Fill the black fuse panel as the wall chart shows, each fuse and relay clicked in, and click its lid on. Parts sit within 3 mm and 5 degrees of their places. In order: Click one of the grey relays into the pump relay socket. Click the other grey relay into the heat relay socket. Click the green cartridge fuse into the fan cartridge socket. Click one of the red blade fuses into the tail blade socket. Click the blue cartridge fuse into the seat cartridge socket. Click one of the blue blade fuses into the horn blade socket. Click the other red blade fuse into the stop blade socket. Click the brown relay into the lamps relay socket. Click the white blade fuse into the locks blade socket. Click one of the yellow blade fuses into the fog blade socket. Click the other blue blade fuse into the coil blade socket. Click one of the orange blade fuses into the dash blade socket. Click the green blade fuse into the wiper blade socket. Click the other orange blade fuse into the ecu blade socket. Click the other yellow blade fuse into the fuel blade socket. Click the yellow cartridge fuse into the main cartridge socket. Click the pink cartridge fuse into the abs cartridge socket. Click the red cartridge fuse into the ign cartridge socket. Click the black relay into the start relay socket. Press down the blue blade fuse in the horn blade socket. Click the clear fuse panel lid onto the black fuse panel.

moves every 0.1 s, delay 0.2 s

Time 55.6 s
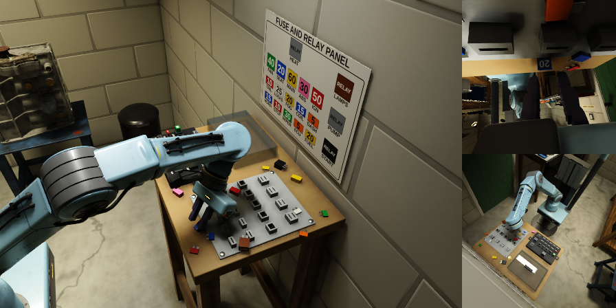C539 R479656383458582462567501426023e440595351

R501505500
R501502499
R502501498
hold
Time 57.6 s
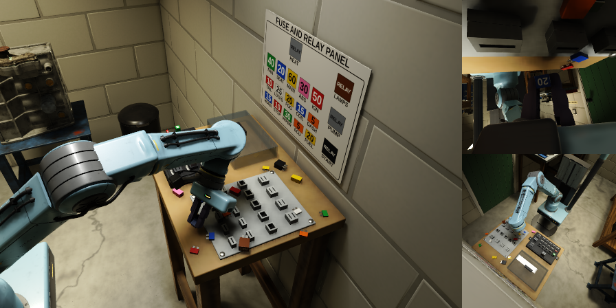C539 R478656382462579452577499436014e439594354

R492503493490472505500e490490507
R495506496493479503500
R498509498496488502500
R500509499
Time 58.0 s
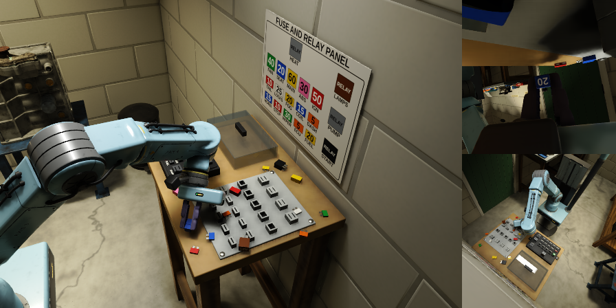C539 R474657378486566426598500480014e434589360

R500508500
R500506500
R500505500500500500510
R500503500500500500507
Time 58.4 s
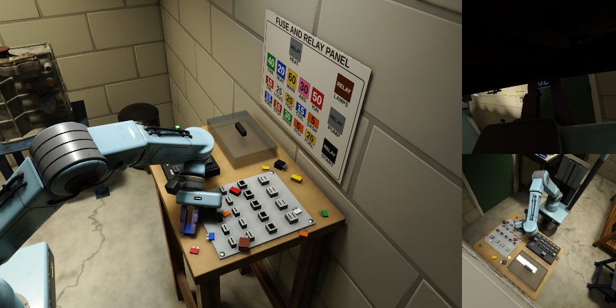C539 R474660378490564424599501487014e434590360

hold
hold
hold
hold
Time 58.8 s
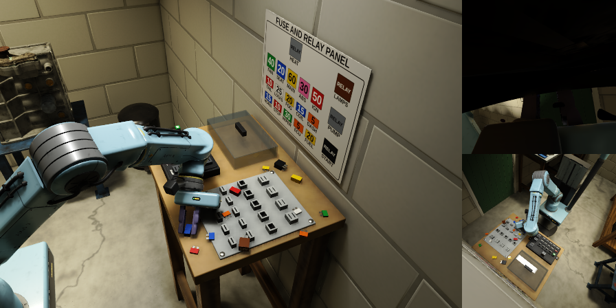C539 R473660378489564424599500487019e434590361

R502500504503499500503
R500499508506500499500
R499498510507500499500
R500499508507500499500
R501502505
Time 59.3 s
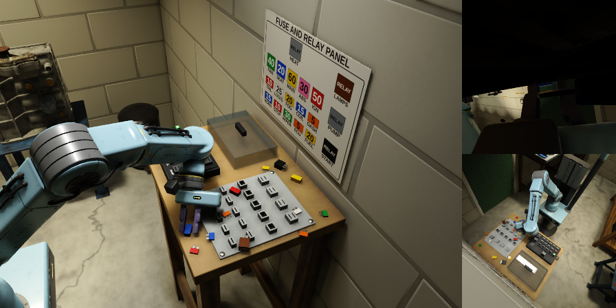C539 R473660379490566426599500487021e434590360

R501503502
R501502501
R502501500
R502501500500499500478
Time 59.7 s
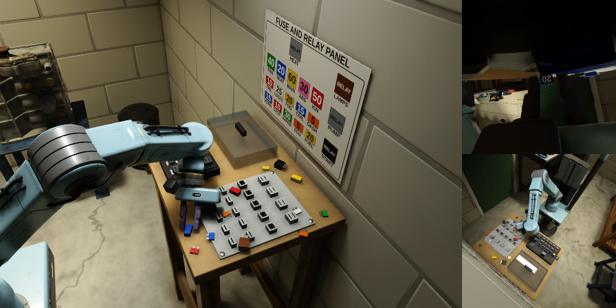C539 R473660382490571430599500487022e435589359

hold
hold
hold
hold
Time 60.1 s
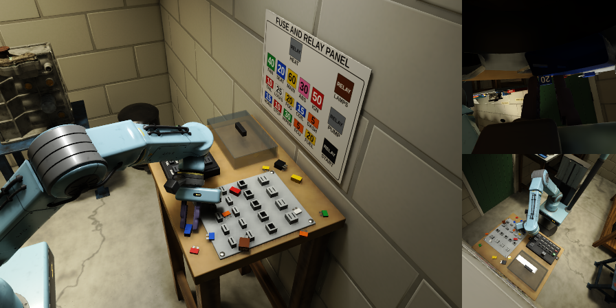C539 R474660382491571430599500487015e435590359

hold
hold
hold
R500495500
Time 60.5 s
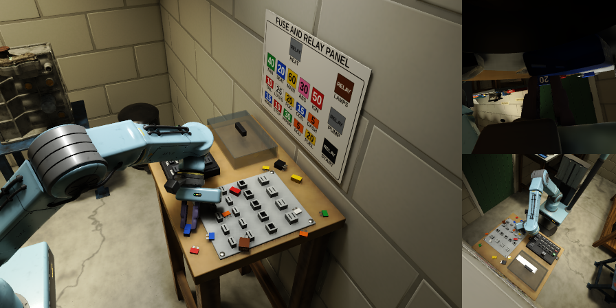C539 R474660382491571430599500487014e435590359

R500487502502501499500
R498479511508505494500e492491492
R496477523515510489500
R494478538521513485500
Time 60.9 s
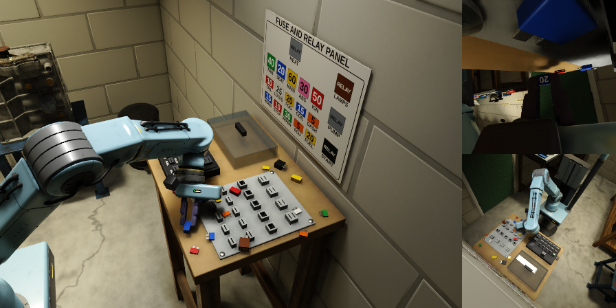C539 R474658382491572431599500487014e433588359

R492481551524515483500
R491484558525515482500e497497494
R491487560525515481500e500499496
R491490561525516481500
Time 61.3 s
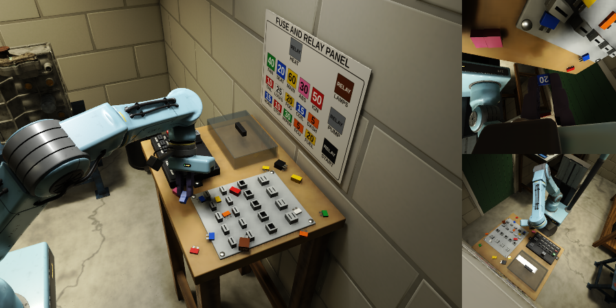C539 R472649398498589455593486467014e430584354

R491491562525515482500
R492492562525515482500e499500509
R492492562526515482500e499501512
R493494559525515482500e496500516
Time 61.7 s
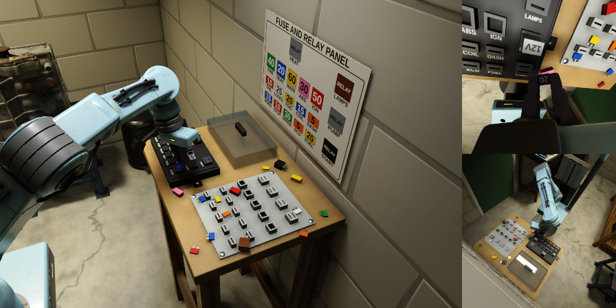C539 R468643423518598487578478441014e429583355

R492495557524515482500e494500521
R493497551523514482500e493499523
R494498545523513482500e492500524
R496503533518511486500
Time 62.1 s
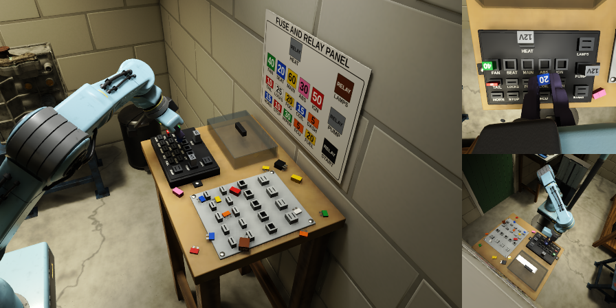C539 R464640452547587517553488416014e427583362

R498508517512507491500
R501508506506503495500
R500504501
hold
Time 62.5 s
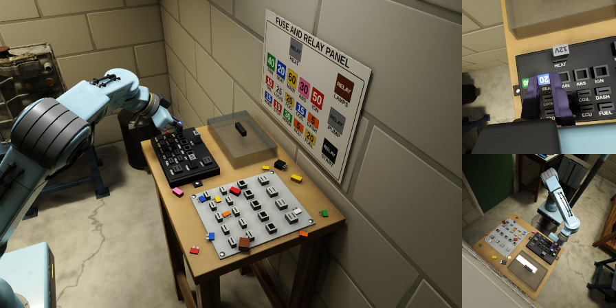C539 R463641463563572528540500409014e425584370

hold
R500504500
R500508500
R500510500
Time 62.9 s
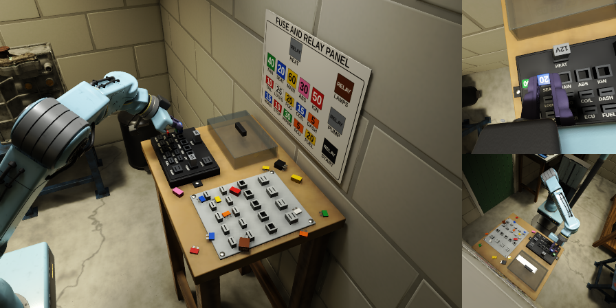C539 R463642463565571528540501408014e425584370

R500508500
R500506500
R500506500
R500507500
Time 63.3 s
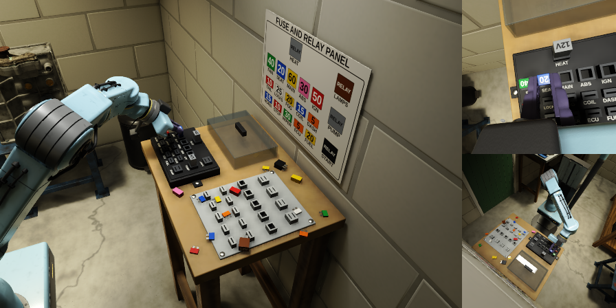C539 R463646463565571528540500408014e426585371

R500507500
R500509500
R500512500
R500513500499500502500
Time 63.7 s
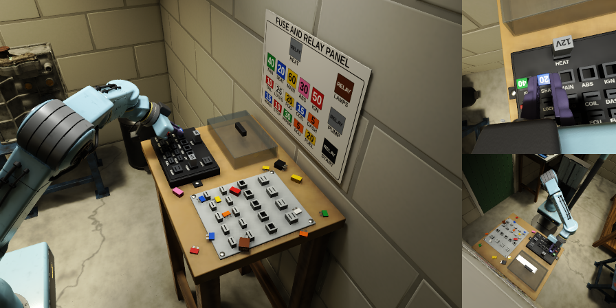C539 R463647463565570528540500408014e426586372

R500515500
R500517500499500504500
R500517500499500504500
hold
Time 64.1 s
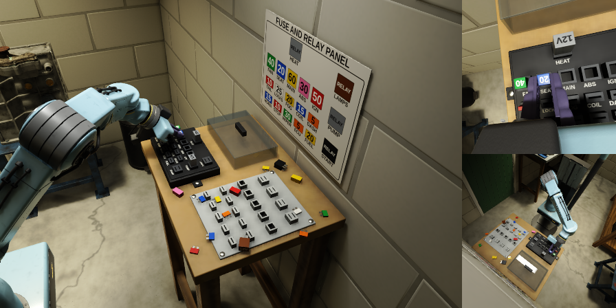C539 R463649463566570528540500408014e427586372

hold
R500512500
R500508500499500503500
R500504500500500502500
R500501500
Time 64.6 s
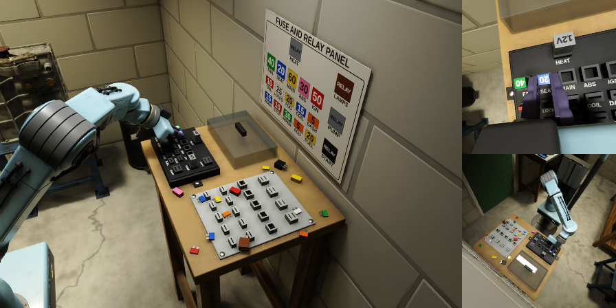C539 R463649463565570528540500408014e427586372

R500500500500500501500
hold
hold
R500500500500500500510
R500500500500500500505
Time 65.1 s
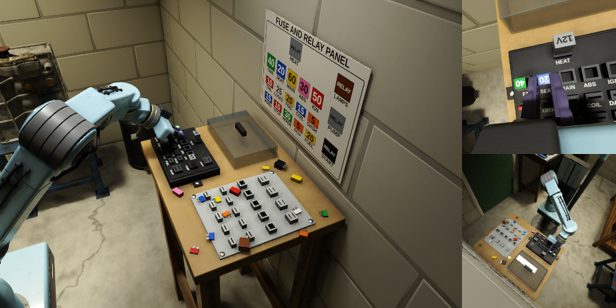C539 R463649463565571529540500408014e427586372

hold
hold
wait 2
R496490499
R493480495500501502500e494491493
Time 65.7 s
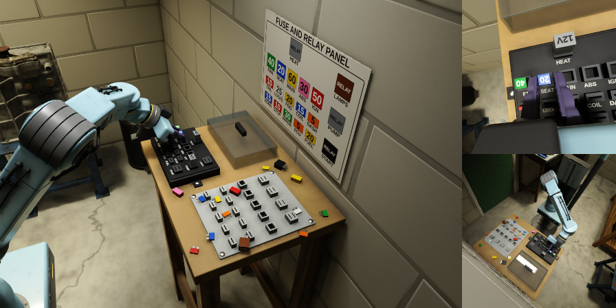C539 R463649463565571529540500408019e427586372

R496479483498503510500e498492483
R504487470495505518507e505497474
R512493456495505524500e511501465
R516496445495506527500e515504459
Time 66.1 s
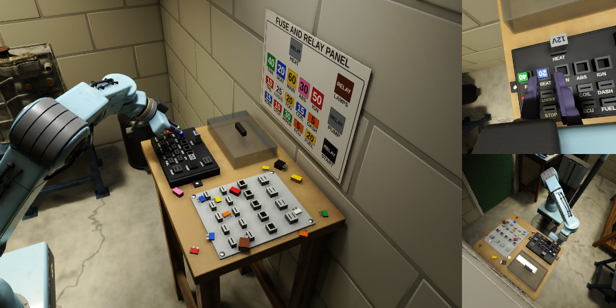C539 R461643460561575526538502408019e425583368

R520499440494506527500e516507459
R520502440494506526500e515510464
R521503441494506525500e514512468
R521504440494506525500e514514473
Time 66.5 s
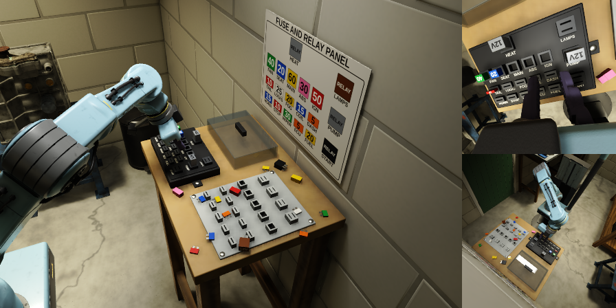C539 R467641438531594516528507404026e430584352

R521505441494506526500e514515478
R522507440494506526500e515517482
R521508442495506526500e515519488
R521510442494506526500e517522493
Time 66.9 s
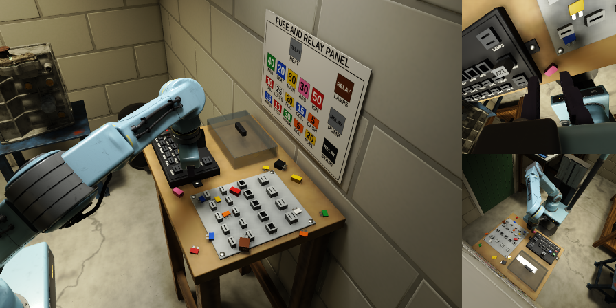C539 R476642413496600507517507402026e436590340

R519513447494506526500e519524500
R516515455494505524500e519525505
R510517471496504518500
R505517486497502511500
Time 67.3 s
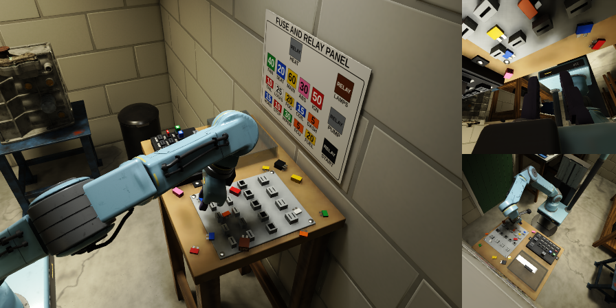C539 R485646389459591502506505400026e443599336

R501511495498501505500
hold
hold
hold
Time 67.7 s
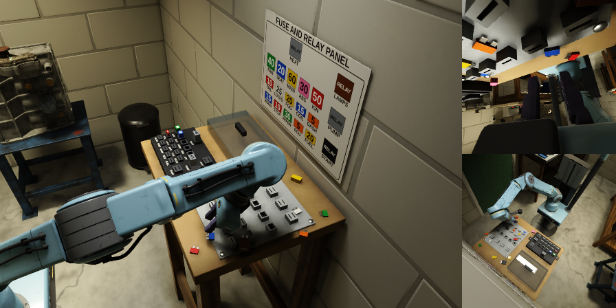C539 R488652381443582500502501400026e448606338

R502508496
R503515492
R503516493
R501512498
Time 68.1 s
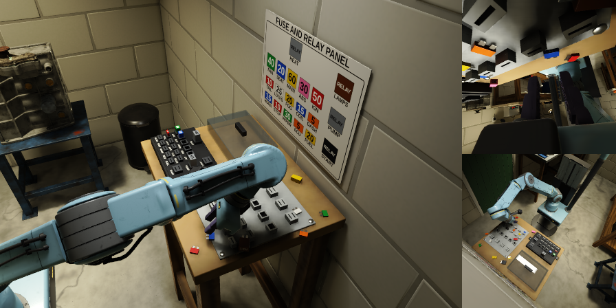C539 R488652380443582500502501400026e448606337

R500508500
R500506500
R500503499
R500501498
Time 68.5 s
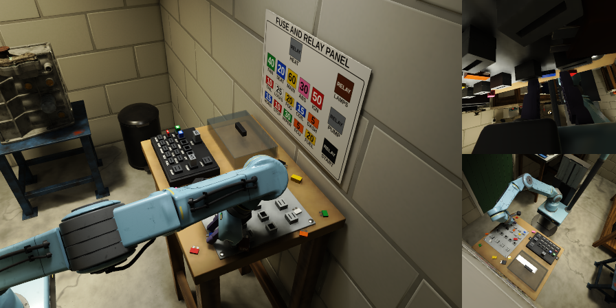C539 R488658378443582500502501400026e449608335

R500501498500500500474
hold
hold
hold
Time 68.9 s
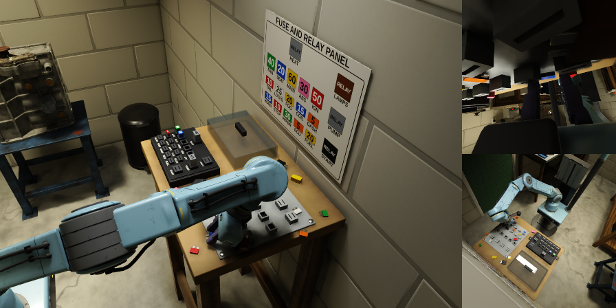C539 R488659378443582500502501400025e449608335

hold
hold
hold
hold
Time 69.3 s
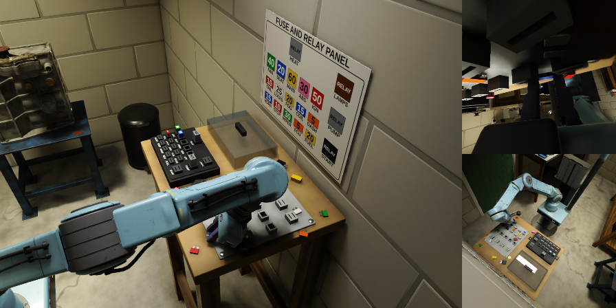C539 R488659377443582500501501400018e449608335

R500494500
R499486502500502500500
R492485509500512500500e492487497
R485489518500523500500e487481491
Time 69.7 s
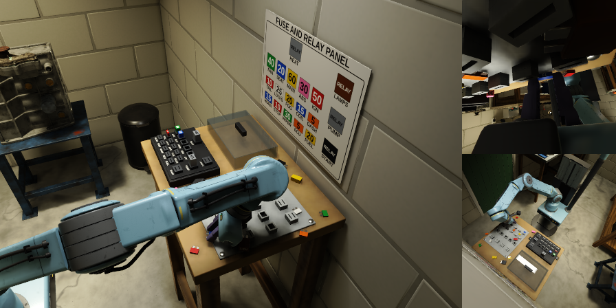C539 R488657378443582500501501400018e449608335

R480493523500528500500e483476488
R477497527500529500500e481476487
R477500527501528500500e481477487
R476503529501530500500e478476488
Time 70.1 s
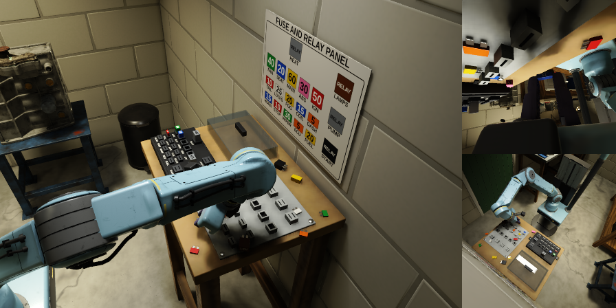C539 R482653386446582518469500405017e444600333

R475506530500533500500e476474492
R479509525500529500500
R488512516501520500500
R495513507501512500500
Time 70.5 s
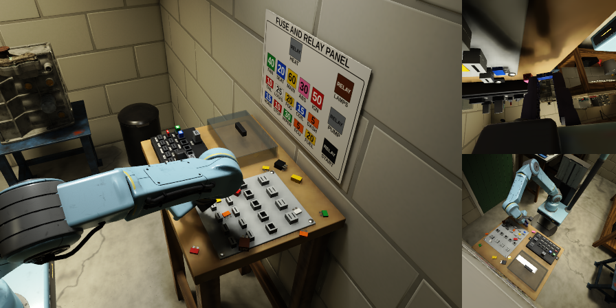C539 R473655397457582537435500424017e434590328

R498511502
R499507500
hold
R500502500500500500510
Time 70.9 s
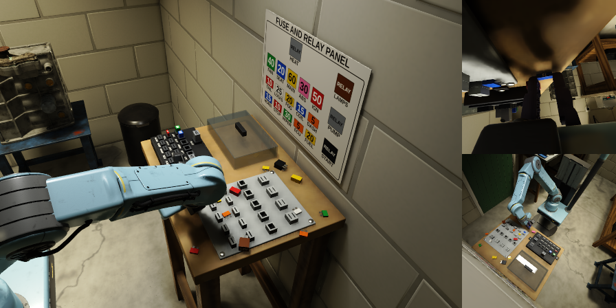C539 R469660401465582546421501439017e431587327

R500501500500500500507
hold
hold
hold
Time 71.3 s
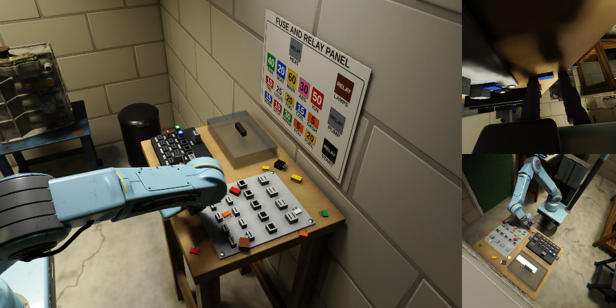C539 R469660401465582546421501439024e431587327

hold
R501499501505499505500
R503498501511499509503
R504498500514499511500
R501498500513499510500
R500501499508500506500
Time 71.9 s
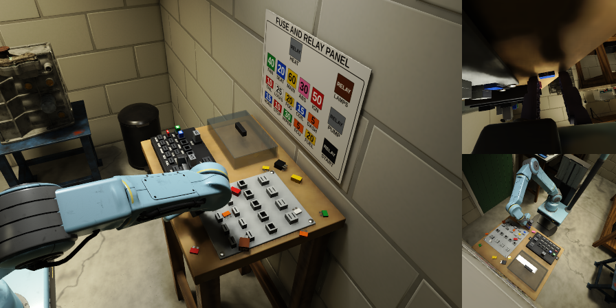C539 R470660401461577550421500439025e434591324

R499502500
R498502500
R499502498
R499501498
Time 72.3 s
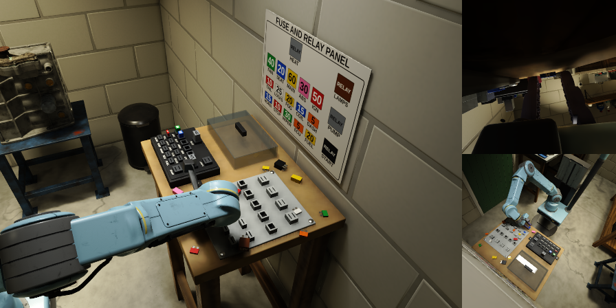C539 R470660401453564560421501438027e438597320

hold
hold
R500501499500499500474
hold
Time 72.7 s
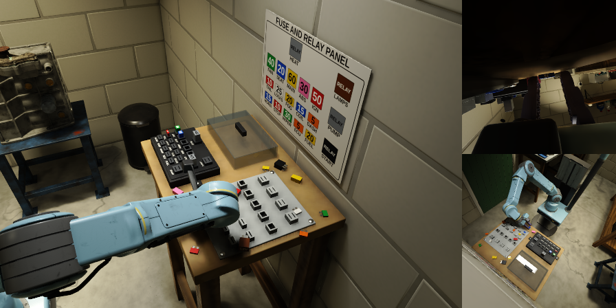C539 R470660401453564561421501438027e438597319

R500501499500500500500
hold
hold
hold
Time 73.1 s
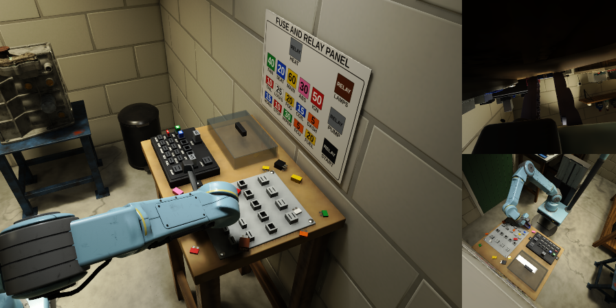C539 R470660401452564561422500438018e438597319

hold
hold
R500494500
R500487502499499498500e496495501
